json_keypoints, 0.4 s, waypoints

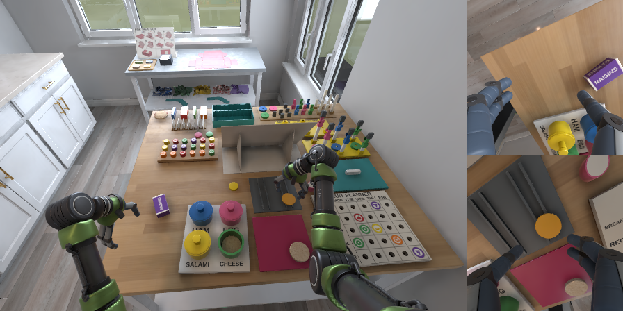R 629 -257 951, -1 1 -100, -37 -93 0, 69, tips 0 -44 145, 12 42 147, -12 42 147. L 475 348 998, 1 0 -100, 90 -43 0, 103, tips 0 60 145, 12 -60 146, -12 -59 146. Base. Camera 116 -4 1691, 70 -3 -71, -5 -100 0
{"right": {"points": [629.9, -257.5, 1071.1, 645.1, -215.2, 951.3, 612.4, -298.0, 950.9], "thumb": [0.0, -43.8, 145.3], "index": [11.5, 42.2, 146.5], "middle": [-11.5, 42.5, 146.6]}, "left": {"points": [474.0, 348.0, 1117.6, 530.0, 321.9, 997.8, 419.2, 374.6, 997.3], "thumb": [0.0, 60.3, 145.3], "index": [11.5, -59.9, 146.5], "middle": [-11.5, -59.2, 146.2]}, "base": [0.0, 0.0, 0.000]}

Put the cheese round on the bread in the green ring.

{"right": {"points": [639.0, -269.9, 1061.3, 654.5, -228.7, 941.1, 620.9, -311.1, 941.5], "thumb": [0.0, -43.3, 146.0], "index": [11.5, 41.5, 146.5], "middle": [-11.5, 41.7, 146.6]}, "left": {"points": [474.0, 347.9, 1117.6, 529.9, 321.8, 997.8, 419.3, 374.3, 997.4], "thumb": [0.0, 60.1, 145.3], "index": [11.5, -59.8, 146.4], "middle": [-11.5, -58.9, 146.2]}, "base": [-0.1, -0.2, 0.000]}
